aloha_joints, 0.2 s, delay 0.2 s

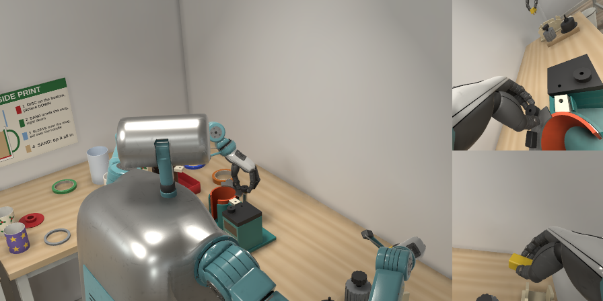R joints 25 61 -9 115 61 -52 55, 538 -301 242, 29 59 -75, 95 -25 17, 19, tips 15 29 124, 21 62 125, 4 62 125. L joints 80 64 -76 90 104 -58 -37, 525 315 162, 0 0 -100, -57 82 0, 22, tips 14 -26 125, 24 -64 126, 6 -64 126. Torso joints 325. Base. Camera -453 -963 1172, 51 72 -47, 80 -60 -5
[1.394, 1.117, -1.327, 1.564, 1.809, -1.009, -0.640, 0.23, 0.014, -0.026, 0.125, 0.024, -0.064, 0.126, 0.006, -0.064, 0.126, 0.438, 1.060, -0.159, 2.010, 1.064, -0.905, 0.963, 0.20, 0.015, 0.029, 0.124, 0.021, 0.062, 0.125, 0.004, 0.062, 0.125, 0.325, 0.000, 0.000, 0.000]

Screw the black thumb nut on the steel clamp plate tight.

[1.428, 0.837, -1.259, 1.079, 2.000, -1.551, -1.506, 0.05, 0.017, -0.051, 0.118, 0.022, -0.053, 0.122, 0.006, -0.053, 0.121, 0.438, 1.061, -0.158, 2.010, 1.065, -0.905, 0.963, 0.04, 0.016, 0.045, 0.119, 0.020, 0.054, 0.123, 0.005, 0.056, 0.123, 0.325, 0.000, 0.000, 0.000]
